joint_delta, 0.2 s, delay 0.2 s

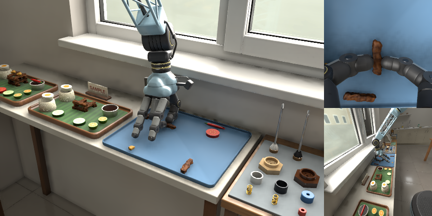R joints 33 63 20 83 -42 45 -165, 759 -300 813, -8 -15 -98, -99 11 7, 11, tips 0 -19 159, 30 124 157, 0 15 161, -30 123 158. Torso joints 586. Camera -68 -688 1336, 80 39 -45, 45 -89 2

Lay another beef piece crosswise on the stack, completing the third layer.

R500500500500500500500489t500502498i500492507m500496497r500495505
